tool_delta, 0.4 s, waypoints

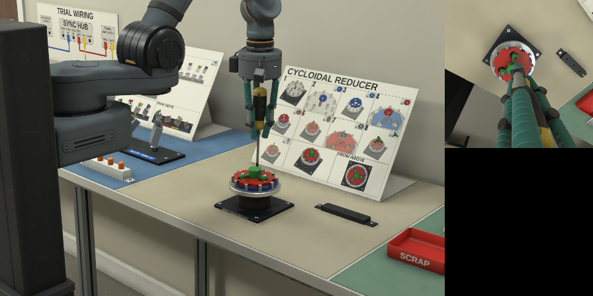R 91 472 1517, 1 100 0, 78 -1 63, 26. Base. Camera 655, 0 32 95, 100 -1 0

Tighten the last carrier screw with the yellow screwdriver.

R501499504500500565474 B500500500
